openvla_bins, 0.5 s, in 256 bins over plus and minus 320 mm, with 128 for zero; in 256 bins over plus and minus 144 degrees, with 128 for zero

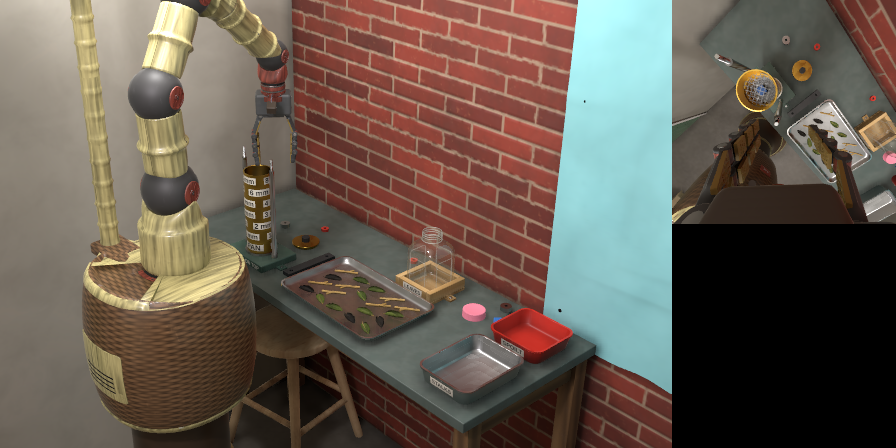R -161 -181 2487, 0 89 46, 100 -2 4, 78. Base. Camera 2046, 0 -89 -45

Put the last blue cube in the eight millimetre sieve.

169 164 110 128 127 127 61 128 128 128
